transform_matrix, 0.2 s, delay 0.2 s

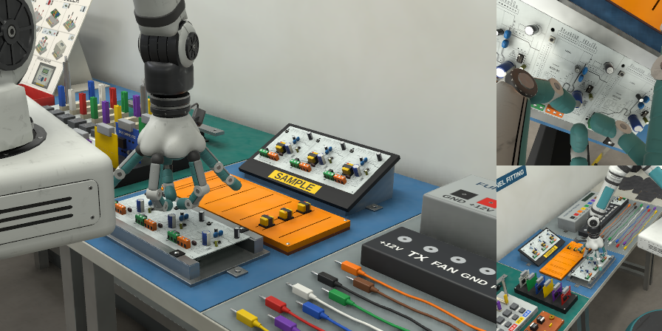R 398 267 50, 0 0 -100, -28 -96 0, 22, tips 0 -19 133, 110 -35 132, 11 15 132, -11 15 133, -112 -37 130. Base. Camera -56 -691 488, 50 80 -33, 85 -52 1
matrix: 0.959 -0.282 -0.001 0.398 -0.282 -0.959 -0.003 0.267 0.000 0.003 -1.000 0.050; gripper: 0.022; thumb: 0.000 -0.019 0.133; index: 0.110 -0.035 0.132; middle: 0.011 0.015 0.132; ring: -0.011 0.015 0.133; little: -0.112 -0.037 0.130
base: 0.000 0.000 0.000

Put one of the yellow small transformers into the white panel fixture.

matrix: 0.998 0.070 -0.002 0.431 0.070 -0.998 -0.004 0.261 -0.002 0.004 -1.000 0.050; gripper: 0.027; thumb: 0.000 -0.022 0.132; index: 0.112 -0.036 0.130; middle: 0.012 0.017 0.132; ring: -0.013 0.017 0.132; little: -0.113 -0.037 0.129
